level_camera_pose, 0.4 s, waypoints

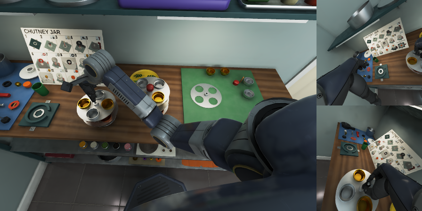R -287 485 361, -8 99 -11, -79 0 62, 5, tips 15 33 124, 16 60 125, 7 45 64, -10 42 57, -22 42 52. L -510 262 207, 0 100 0, 38 0 -92, 96, tips 15 12 123, 21 -106 124, 4 -106 125, -13 -107 122, -28 -104 102. Base. Head -22 57. Camera 655, 0 84 54, 100 0 0
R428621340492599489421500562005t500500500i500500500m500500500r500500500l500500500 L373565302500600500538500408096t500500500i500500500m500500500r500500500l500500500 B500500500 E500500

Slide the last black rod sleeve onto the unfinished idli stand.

R428625340491599489421500562001t500502500i500498500l501499501 L372566302
